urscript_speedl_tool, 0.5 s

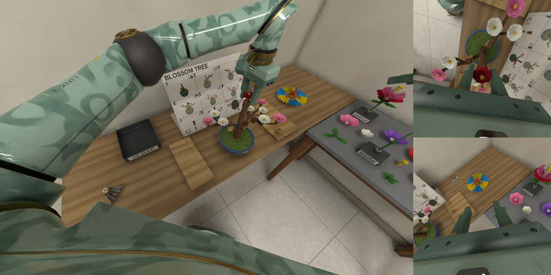R 581 232 373, -1 66 75, 100 1 0, 49. L 139 299 378, 0 100 -1, -54 1 84, 35. Base. Head 14 54. Camera 581, 0 81 58, 100 0 0

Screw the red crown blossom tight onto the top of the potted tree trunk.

speedl(in_tool([0.000, 0.000, 0.000, 0.00, 0.00, 0.00]), a=5) # right
rq_move(141) # right
speedl(in_tool([0.000, 0.000, 0.002, -0.01, 0.00, 1.78]), a=5) # left
rq_move(191) # left
set_base([0.000, 0.000, 0.000])
set_head([0.00, 0.00])
